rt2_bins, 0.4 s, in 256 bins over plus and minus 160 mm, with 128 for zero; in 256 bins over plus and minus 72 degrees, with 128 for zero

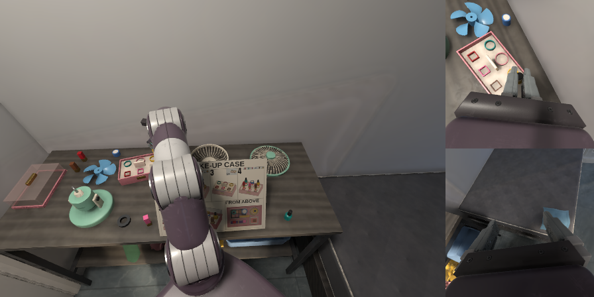R 211 -424 263, 72 -27 -64, -35 -94 0, 94. L 278 742 143, -12 65 -75, 98 18 0, 14. Base. Head 42 46. Camera 1 56 805, 52 46 -72, 66 -75 0

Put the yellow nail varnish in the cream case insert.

0 128 128 128 128 128 128 0 119 138 124 128 128 130 254 128 128 128 128 128
